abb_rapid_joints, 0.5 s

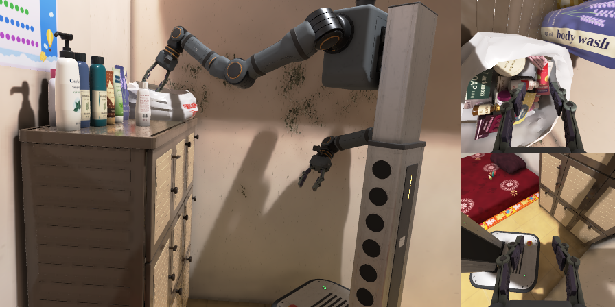R joints -32 -6 102 43 -81 71, 220 -20 715, -5 74 -67, 100 7 0, 55. L joints 55 18 65 -7 -95 -43, 690 444 1078, 35 37 -86, 38 78 49, 48. Torso joints 750. Camera -512 1143 1049, 71 -69 -16, -69 -72 6
T_ROB_R: MoveAbsJ [-32.3,-5.9,102.4,43.3,-80.6,71.4], vmax, fine, tool0;
T_ROB_R: g_MoveTo 54.9;
T_ROB_L: MoveAbsJ [55.4,17.8,64.6,-6.7,-95.3,-43.0], vmax, fine, tool0;
T_ROB_L: g_MoveTo 47.6;
Set_torso [749.8];

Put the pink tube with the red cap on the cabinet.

T_ROB_L: MoveAbsJ [60.6,18.8,43.9,-7.1,-79.0,-42.9], vmax, fine, tool0;
